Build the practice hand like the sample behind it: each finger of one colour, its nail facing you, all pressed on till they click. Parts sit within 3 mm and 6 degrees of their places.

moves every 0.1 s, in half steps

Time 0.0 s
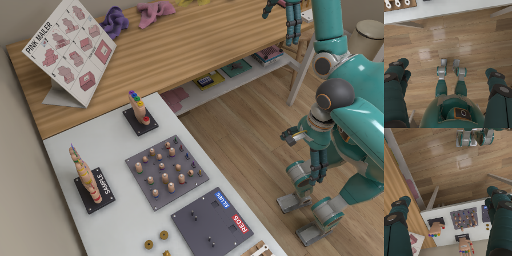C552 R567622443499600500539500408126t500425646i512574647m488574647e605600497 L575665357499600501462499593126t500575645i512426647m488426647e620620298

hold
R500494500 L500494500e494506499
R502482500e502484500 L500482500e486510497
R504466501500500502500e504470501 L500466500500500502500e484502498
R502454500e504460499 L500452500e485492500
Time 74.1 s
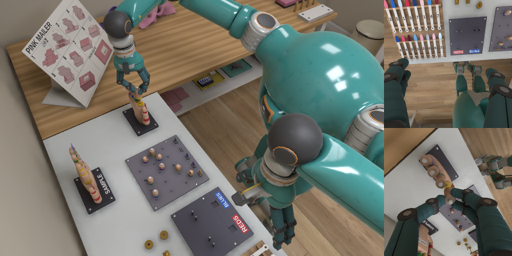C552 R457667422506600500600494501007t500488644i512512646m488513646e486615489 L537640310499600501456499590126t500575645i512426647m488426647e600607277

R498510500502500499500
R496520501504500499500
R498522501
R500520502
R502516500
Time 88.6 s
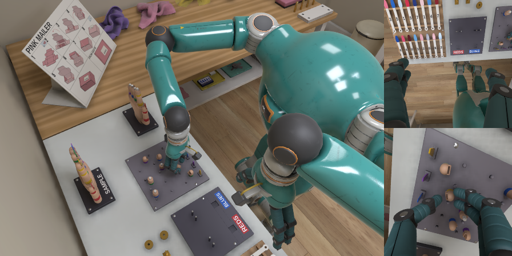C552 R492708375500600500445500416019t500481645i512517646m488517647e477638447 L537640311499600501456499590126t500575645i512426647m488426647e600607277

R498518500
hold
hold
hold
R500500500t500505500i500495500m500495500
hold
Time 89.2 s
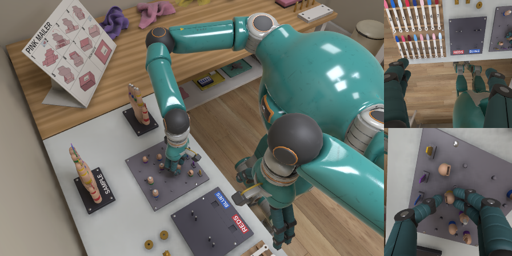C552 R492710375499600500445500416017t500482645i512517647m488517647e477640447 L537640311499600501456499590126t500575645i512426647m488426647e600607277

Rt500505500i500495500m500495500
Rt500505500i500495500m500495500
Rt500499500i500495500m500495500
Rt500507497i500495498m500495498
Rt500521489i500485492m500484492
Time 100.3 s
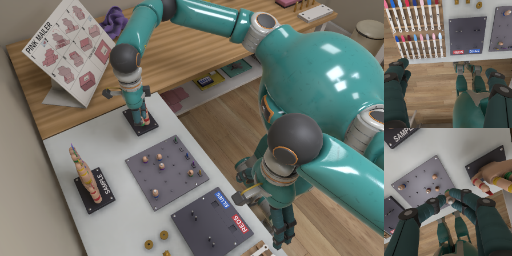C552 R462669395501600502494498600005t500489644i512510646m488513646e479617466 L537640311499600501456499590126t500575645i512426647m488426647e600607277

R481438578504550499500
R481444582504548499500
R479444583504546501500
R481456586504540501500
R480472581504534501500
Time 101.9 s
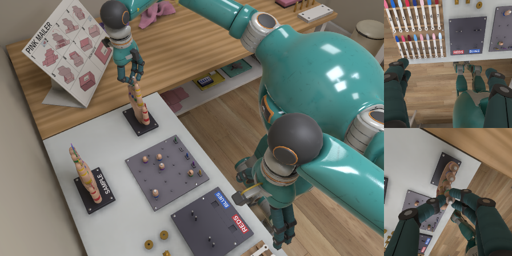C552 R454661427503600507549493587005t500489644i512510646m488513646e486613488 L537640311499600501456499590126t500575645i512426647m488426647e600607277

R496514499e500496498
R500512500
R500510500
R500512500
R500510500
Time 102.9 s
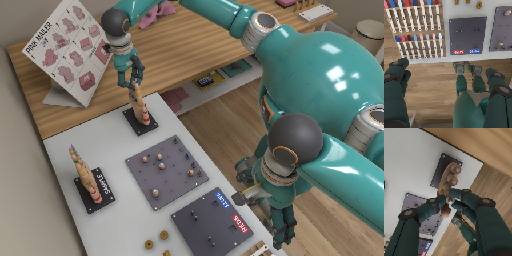C552 R453666427502600508550492586005t500489644i512510646m488513646e486614488 L537640311499600501456499590126t500575645i512426647m488426647e600607277

R500524500
R500530500t500527485i500478488m500475487
R500530502t500531480i500476487m500473487
Rt500533477i500473485m500471485
R500516500
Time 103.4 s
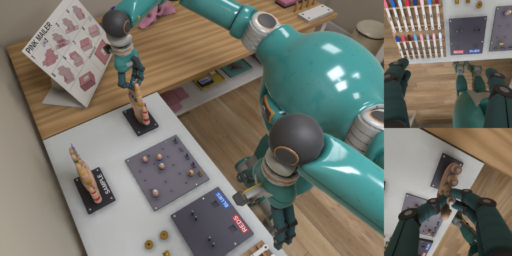C552 R453666427502600508550492586004t500491643i512510645m488513646e486614488 L537640311499600501456499590126t500575645i512426647m488426647e600607277

R500506500t500532478
R500498500
R500494500
R500494500
Rt500530481i500476487m500473486
Rt500532478i500473485m500470484
hold
Rt500526485i500479490m500477490
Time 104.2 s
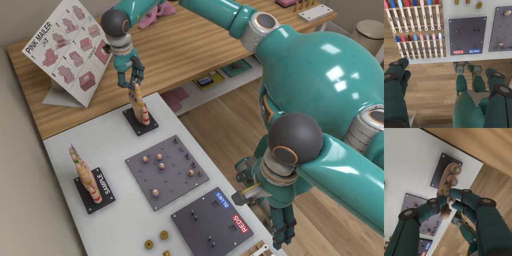C552 R453666427503600508550492586004t500490643i512510646m488513646e486614488 L537640311499600501456499590126t500575645i512426647m488426647e600607277

Rt500509496i500493497m500492497
R500494500t500499500i500501500m500501500
R500482500t500498500i500502500m500502500
R501466496t500498499i500503499m500503499
R507456479t500498499
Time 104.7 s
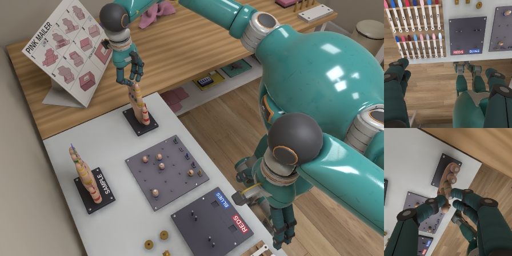C552 R453661426502600508550492586010t500487644i512513646m488516646e486613488 L537640311499600501456499590126t500575645i512426647m488426647e600607277

R512458460500500500500t500496501i500504500m500502500
R517476432500500502500t500495502i500504501
R523498409498502501500
R527516400t500497501e481498427
R527526400498502501500e484502426
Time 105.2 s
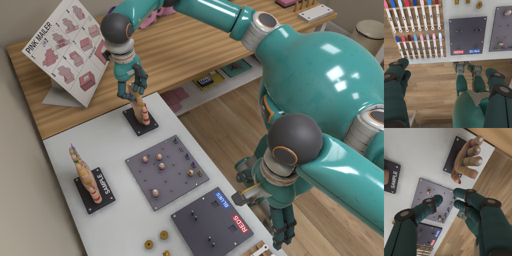C552 R459658404502600507551493586018t500482645i512517646m488517646e482611473 L537640310499600501456499590126t500575645i512426647m488426647e600607277

R527534402498502501500e486504422
R526542405498502501500t500499500
R526546405496502501500
R523550409496504501500
R523552409495504503500
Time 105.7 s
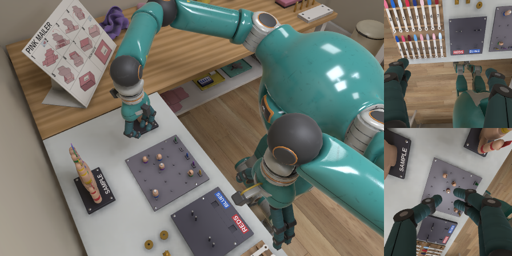C552 R466670378501600504553496584019t500481645i512517646m488517646e479615451 L537640311499600501456499590126t500575645i512426647m488426647e600607277

R524556413
R523562417498502501500
R522564419496502501500
R521570423496502501500
R517574432
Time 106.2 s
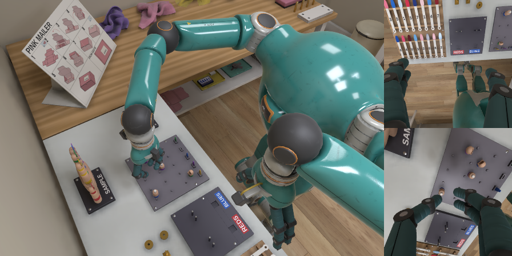C552 R472688356501600502555498583019t500481645i512517646m488517646e481624430 L537640311499600501456499590126t500575645i512426647m488426647e600607277

R513570450498500501500
R508560467
R504546483498502501500
R501532494
R500518498
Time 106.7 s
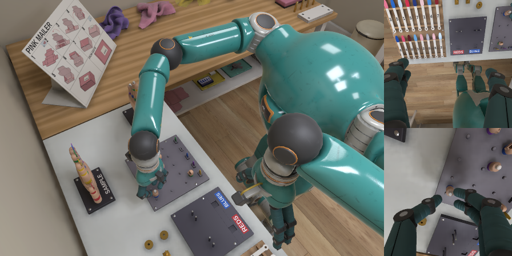C552 R474701349500600500556500583019t500481645i512517646m488517646e484633422 L537640311499600501456499590126t500575645i512426647m488426647e600607277

hold
R500500502
hold
R500502500
R501514502
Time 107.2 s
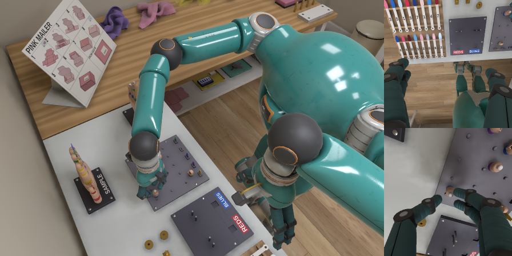C552 R474702349500600500556500583019t500481645i512517646m488517646e484633422 L537640311499600501456499590126t500575645i512426647m488426647e600607277

R503526505498498500500
R501528502
R502524500
R502514500
R500504500
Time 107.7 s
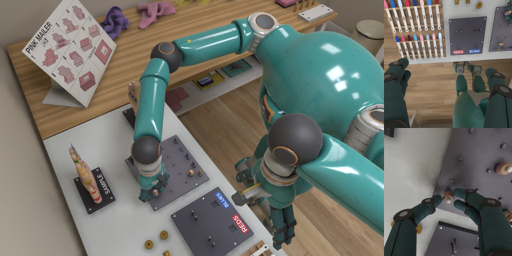C552 R474708350500600500555500583019t500481645i512517646m488517646e483637423 L537640310499600501456499590126t500575645i512426647m488426647e600607277

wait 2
Rt500504500i500496500m500497500
Rt500505500m500496500
Ri500496500m500496500
Rt500505500i500495500m500496500
Rt500500501m500496500
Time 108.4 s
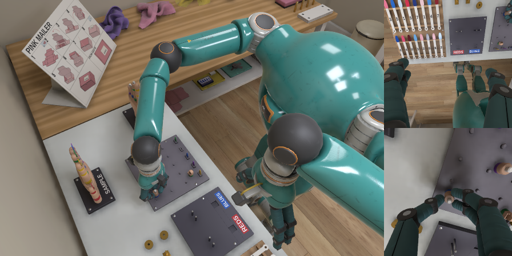C552 R474708350500600499555500583010t500486646i512513647m488514647e483637423 L537640311499600501456499590126t500575645i512426647m488426647e600607277

Rt500501500i500499500m500499500
Rt500515493i500490496m500490496
Rt500529483i500480490m500480490
R500498500t500536475i500472484m500472484
R500486500t500533477i500472484
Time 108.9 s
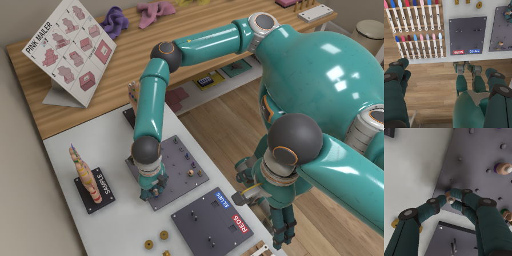C552 R474707350500600499555500583005t500490644i512511646m488512646e483637423 L537640311499600501456499590126t500575645i512426647m488426647e600607277

R500472502t500532478i500471484m500471484
R497456512
R493446527t500531479
R486436548502500499500e486456546
R479432567
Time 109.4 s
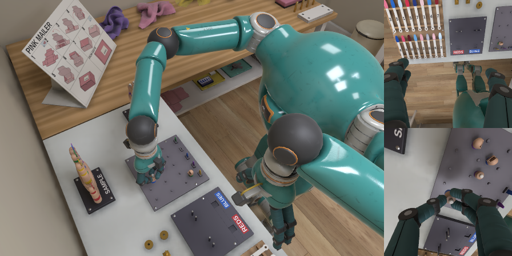C552 R473695356500600500555500583004t500490643i512511646m488512646e481629430 L537640310499600501456499590126t500575645i512426647m488426647e600607277

R477434577502500499500
R478436581
R478436581502500499500
R478438581503500497500
R475440582
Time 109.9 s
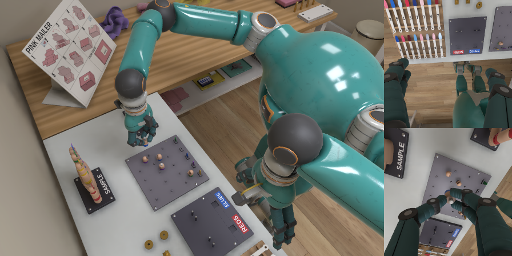C552 R466676380501600501555498583004t500490643i512511646m488512646e478619450 L537640310499600501456499590126t500575645i512426647m488426647e600607277

R475440584503500497500
R474442586
R476446587504500499500
R476448587504502499500
R474450586503502497500e518478560
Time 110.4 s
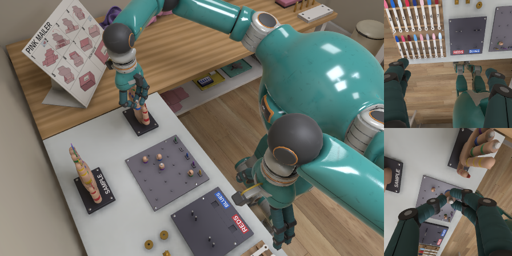C552 R459660404503600504556496583004t500490643i512511646m488512646e481613470 L537640310499600501456499590126t500575645i512426647m488426647e600607277

R473454590e521480563
R472460594502500499500
R472472594
R473490590502500499500
R482518565t500531480i500471483m500471483
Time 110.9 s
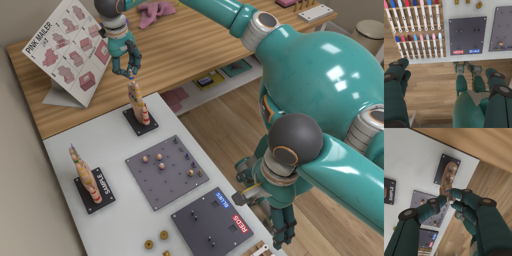C552 R452654429504600505556494583004t500490643i512511646m488512646e487611487 L537640311499600501456499590126t500575645i512426647m488426647e600607277

R488540538
R494544515
R499534504
R500518500
hold
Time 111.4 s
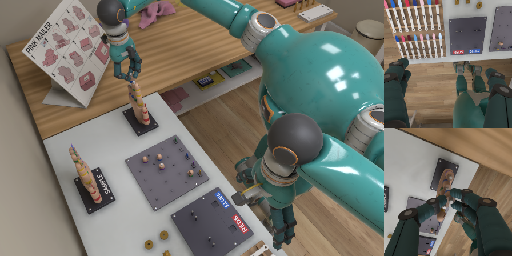C552 R451662432504600505556494583004t500490643i512511646m488512646e488614491 L537640310499600501456499590126t500575645i512426647m488426647e600607277

hold
R499502498502498499500
R497504497507498498500
R497508497509500498500
R497508497506500500500
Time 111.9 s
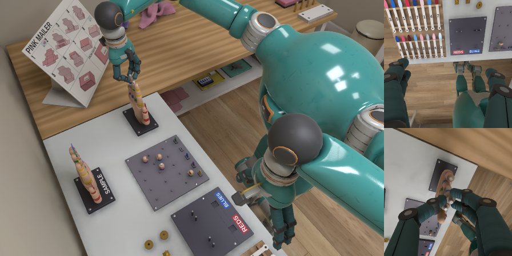C552 R450663432505599510555489583004t500490643i512511646m488512646e486614489 L537640310499600501456499590126t500575645i512426647m488426647e600607277

R498510500504500499500
R500510502
R500512500
R500510500
R500510500t500530481m500470483
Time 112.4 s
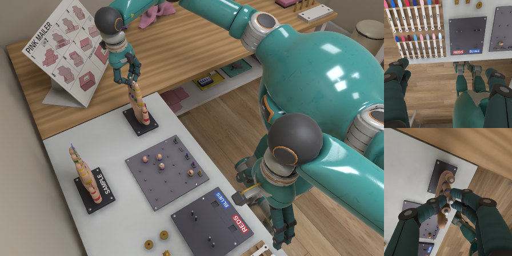C552 R450666432505599511555488583004t500490643i512511646m488512646e486615488 L537640311499600501456499590126t500575645i512426647m488426647e600607277

R500510500
hold
R500502500
hold
hold
R500510500
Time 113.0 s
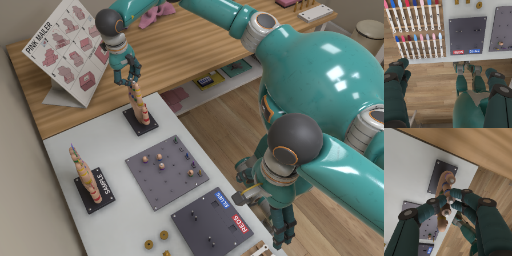C552 R450667432505599511555488583004t500490644i512511646m488512646e486615488 L537640311499600501456499590126t500575645i512426647m488426647e600607277

R500520500
R500524500
R500530500e501500502
R500528500t500532478i500472485m500472485e500500500
hold
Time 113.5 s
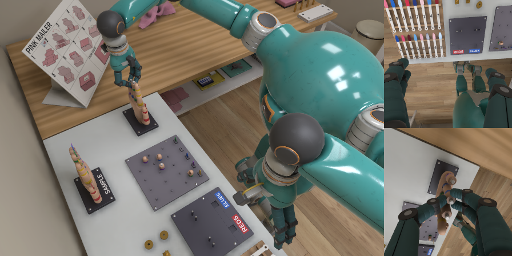C552 R450669432504599511555489583004t500491643i512511646m488512645e486615489 L537640311499600501456499590126t500575645i512426647m488426647e600607277

R500518500
R500508500
R500500500
R500494500
hold
hold
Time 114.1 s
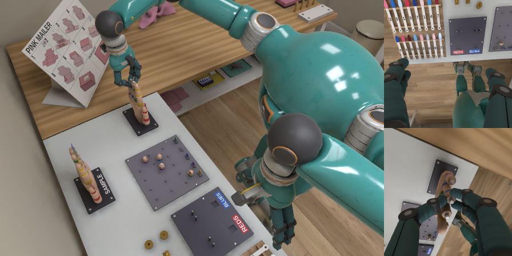C552 R450668432506599511555487583004t500491643i512512646m488512646e486615488 L537640310499600501456499590126t500575645i512426647m488426647e600607277

Rt500525485i500478489m500478489
Rt500509496i500492497m500492497
R500482498t500499500i500501500m500501500
R500464498t500498500i500502500m500502500
R505440489500502502500t500498499i500503499m500503499
R512440476500504502500t500495501i500505500m500504500
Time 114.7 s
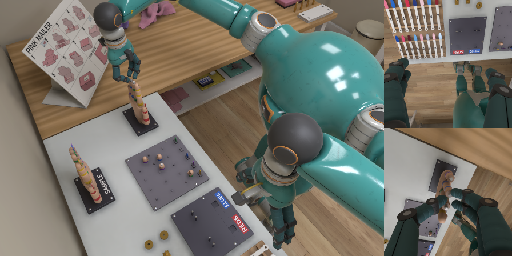C552 R450663431505599511555488583007t500489643i512513646m488514646e486613487 L537640311499600501456499590126t500575645i512426647m488426647e600607277

R526458447500506502500t500495502
R538486421498508501500t500495502i500503501m500502501
R545514410498510501500
R545536410497510503500t500497501e484502449
R542554414495512503500e485506451
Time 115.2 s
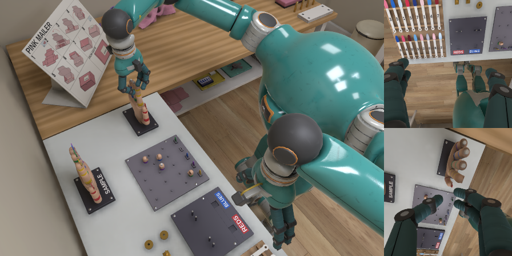C552 R460659411503600509562491578018t500482645i512517647m488517646e483611475 L537640310499600501456499590126t500575645i512426647m488426647e600607277

R541560418495512503500
R538566423495512503500
R537572425495512503500
R535576428495512503500
R534578430493510502500
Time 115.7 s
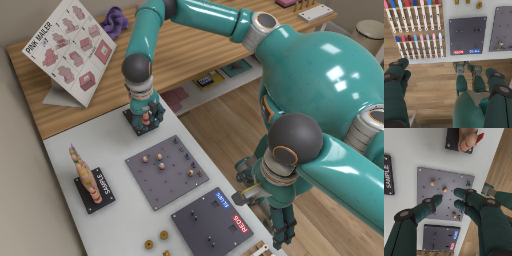C552 R471677389502600504571496571019t500481646i512518647m488518647e479617461 L537640311499600501456499590126t500575645i512426647m488426647e600607277

R533582436493510502500
R528584445495508503500
R521578456498506501500
R514564470498504501500e499526473
R508550485498504501500
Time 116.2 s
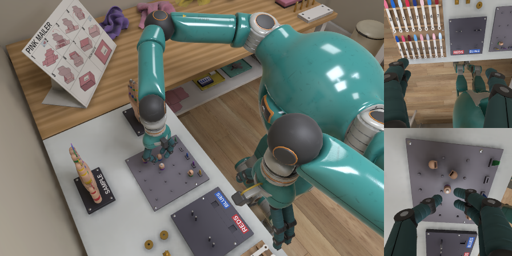C552 R477697376501600501575499566019t500481646i512518647m488518647e477627448 L537640310499600501456499590126t500575645i512426647m488426647e600607277

R503534495
R500518500
R500506500
hold
hold
R498512500
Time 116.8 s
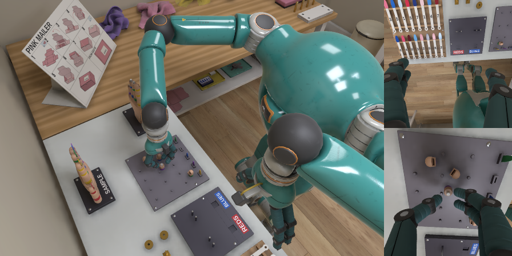C552 R478703375500600500576500565019t500481646i512518647m488518647e477629447 L537640311499600501456499590126t500575645i512426647m488426647e600607277

R496526501
R498530501
R500524502
R500514500
hold
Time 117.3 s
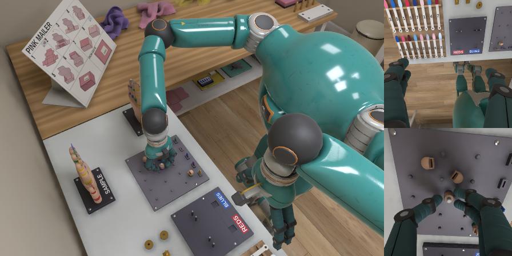C552 R477709375500600500576500565019t500481646i512518647m488518647e477633447 L537640311499600501456499590126t500575645i512426647m488426647e600607277

R500502500
hold
hold
hold
Rt500505500i500495500m500495500
hold
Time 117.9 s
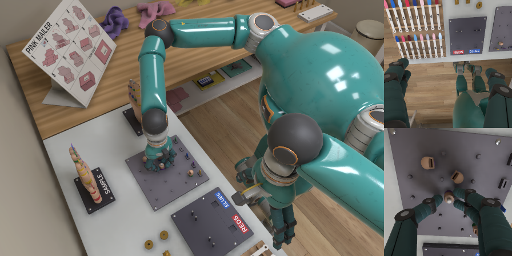C552 R477710375500600500576500565018t500482646i512517647m488517647e477633447 L537640311499600501456499590126t500575645i512426647m488426647e600607277

Rt500506500i500495500m500495500
Rt500506500i500495500m500495500
Rt500503500i500494500m500495500
Rt500500499i500499500m500498500
R500500500t500515492i500488494m500489495
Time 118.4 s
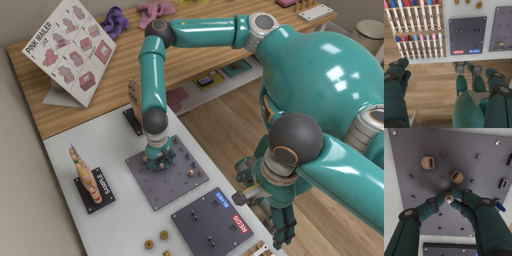C552 R477709375500600500576500565008t500486646i512512648m488511647e477633447 L537640311499600501456499590126t500575645i512426647m488426647e600607277

Rt500529483i500478489m500480490
Rt500537474i500471483m500472483
Rt500535476
R500492500t500533477i500471483
R500478500t500532478
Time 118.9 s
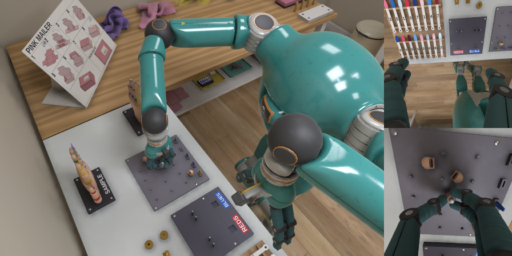C552 R477709375500600500576500565002t500491643i512511646m488510646e477633447 L537640311499600501456499590126t500575645i512426647m488426647e600607277

R497458505498498500500
R492440515
R487426528502496499500
R479416542502494499500
R474412555502492499500
